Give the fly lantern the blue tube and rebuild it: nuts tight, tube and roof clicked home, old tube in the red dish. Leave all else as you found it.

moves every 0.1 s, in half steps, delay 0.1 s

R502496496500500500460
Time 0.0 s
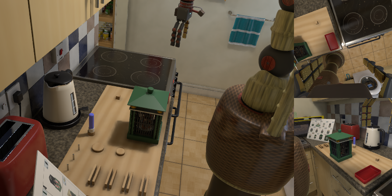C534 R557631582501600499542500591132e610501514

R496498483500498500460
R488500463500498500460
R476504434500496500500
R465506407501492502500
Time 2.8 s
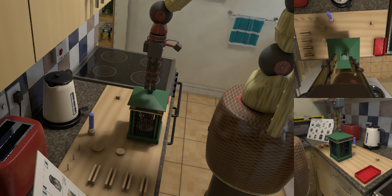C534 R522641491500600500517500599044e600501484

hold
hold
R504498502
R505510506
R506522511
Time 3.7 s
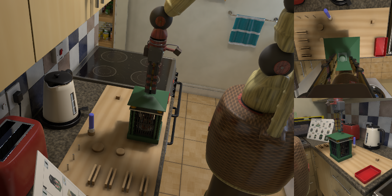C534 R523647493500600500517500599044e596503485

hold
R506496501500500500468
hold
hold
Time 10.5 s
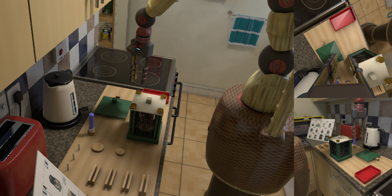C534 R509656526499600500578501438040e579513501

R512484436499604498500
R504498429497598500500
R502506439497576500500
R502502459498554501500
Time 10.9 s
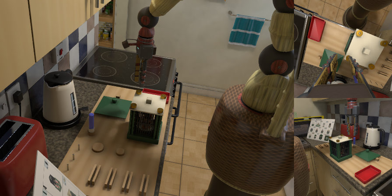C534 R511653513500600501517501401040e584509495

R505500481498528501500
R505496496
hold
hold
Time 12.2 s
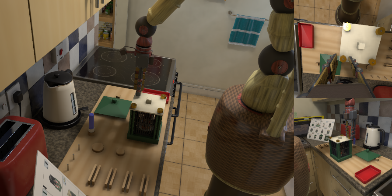C534 R510661508500600500500500400040e579513493

R503496500500500500472
hold
hold
hold
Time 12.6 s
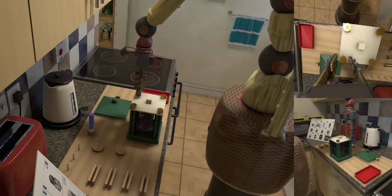C534 R511661508500600500500500400040e579513493

hold
hold
hold
hold
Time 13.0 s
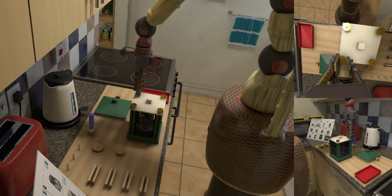C534 R510661508500600500500500400023e579513493

hold
hold
hold
hold
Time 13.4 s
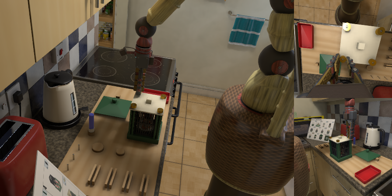C534 R510661508500600500500500400022e579513493

R504496502500454500500
R504496502501408502500
R504496502501384502500
R503496503501382502500
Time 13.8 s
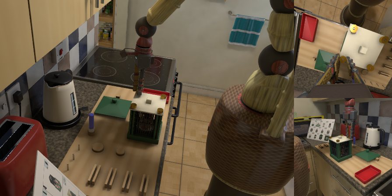C534 R510661508500600500530500405022e579513493

R503496503502384499500
R503496503503384500500
R503496503503382500500
R501496504501382502500
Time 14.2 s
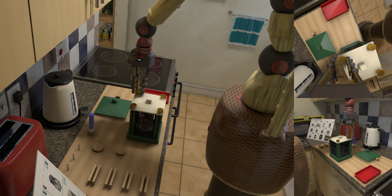C534 R511661508500600500591500458022e579513493

R501496504500384500500
R500496503501384502500
R500496503501384502500
R500494503501382502500
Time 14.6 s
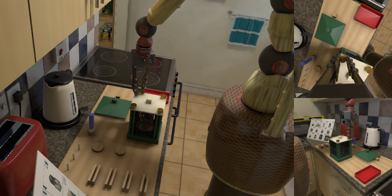C534 R511661508500600500592500539022e579513493

R500496503501382502500
R501496502501384502500
R501496502501384502500
R501496502501384502500
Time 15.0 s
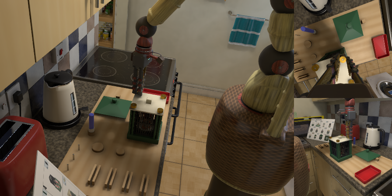C534 R511661508500600500533500594022e579513493

R501494502501384502500
R500494500501384502500
R501496502503384500500
R501496502503384500500
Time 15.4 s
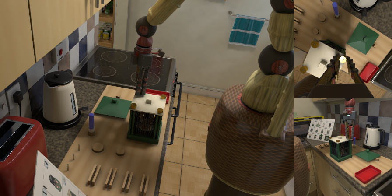C534 R511661508500600499452501588022e579513493

R503496500501384502500
R503496500501384502500
R503496500501384502500
R503496500501384502500
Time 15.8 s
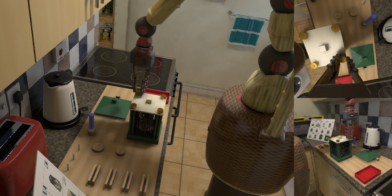C534 R510661508501600500403501524022e579513493

R503496500501386502500
R503496500501386502500
R504496502501384502500
R504496502500392500510
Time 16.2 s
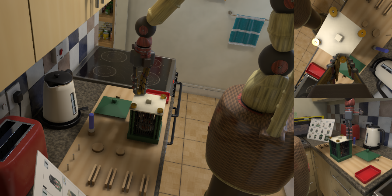C534 R510661508501600500417501444022e579513493

R504496502500428500508
R504496502500468500500
hold
R503496500500506500500
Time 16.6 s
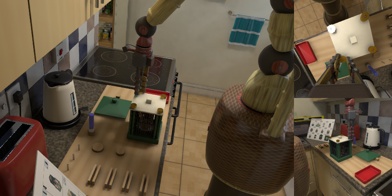C534 R511660508500600500457500410027e579513493

R503496500500546500500
R503496500498588501500
R503496500498612501500
R504496502500616500500
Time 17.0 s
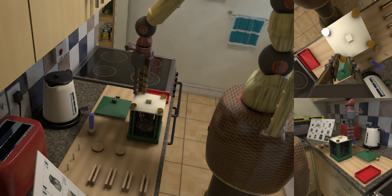C534 R510660508500600500432500427030e579513493

R503498503500616500500
R501498502500616500500
R503498500500616500500
R503496500498616501500
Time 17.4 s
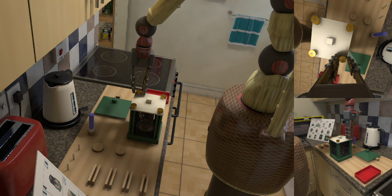C534 R510660508500600500400500502030e579513493

R504496502498616501500
R504496502500616500500
R504496502500616500500
R503496500498616501500
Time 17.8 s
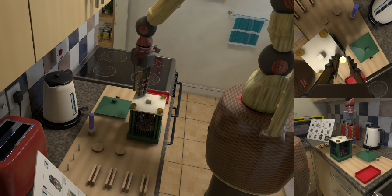C534 R511660508500600500434500575030e579513493

R503496500498616501500
R503498500500616500500
R503498500500616500500
R503496500498616501500
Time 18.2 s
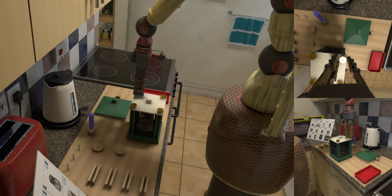C534 R510660508500600500512499599030e579512493

R504496502498616501500
R504496502498616501500
R504498502498616501500
R503496500498616501500
